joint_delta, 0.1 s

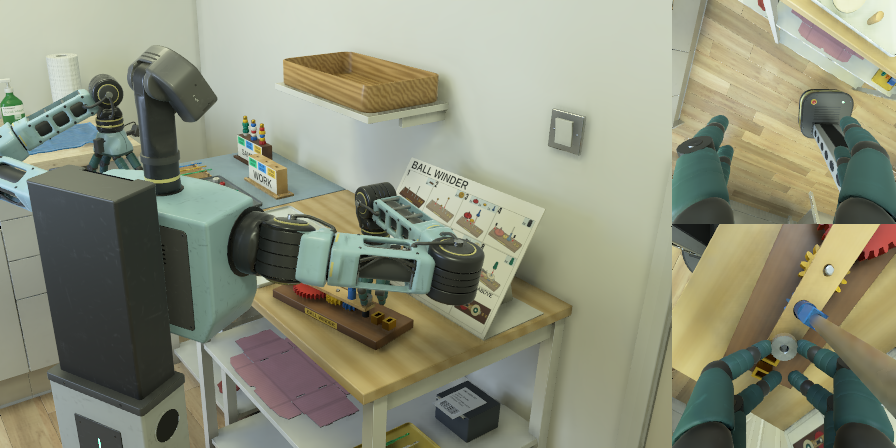R joints 72 68 -74 125 -97 93 -139, 392 -248 875, 0 -1 -100, 97 25 0, 22, tips 19 -19 131, 19 19 131, -19 12 128, -19 -10 129. L joints 80 96 -48 128 -68 114 -54, 302 370 1046, 0 0 -100, 0 -100 0, 112, tips 19 66 131, 19 -66 131, -19 -66 131, -19 66 131. Torso joints 627. Base. Camera -819 -806 1620, 81 43 -40, 47 -88 0

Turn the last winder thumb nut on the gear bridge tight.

R491517506528500498877484t500524488i500463477m500472482r500528481 L500500500500501501500500 B500500500
